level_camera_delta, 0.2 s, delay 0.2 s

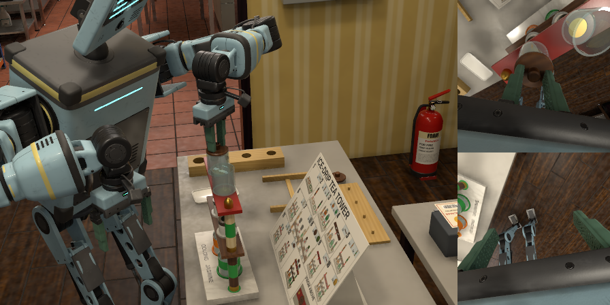R -262 739 1015, 0 100 0, -68 0 -74, 110. L -70 693 1313, 0 100 0, -60 0 -80, 28. Base. Camera 1055, -3 48 88, 100 6 0

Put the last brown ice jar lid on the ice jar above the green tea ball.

R500500500 L509451508500498500500 B500500500
